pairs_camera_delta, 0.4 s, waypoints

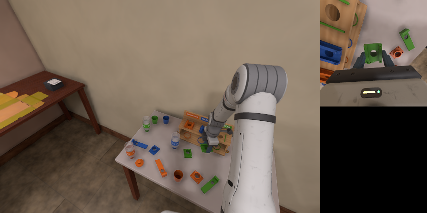R 274 235 849, 0 77 64, 2 64 -77, 49. Base. Camera 856, 0 -76 -65

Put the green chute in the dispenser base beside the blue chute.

position x=+45 y=-65 z=-11 rotation rx=-0.5 ry=-20.0 rz=-16.9 grip=-9 | base forward=+0 left=+0 turn_left=+0.0
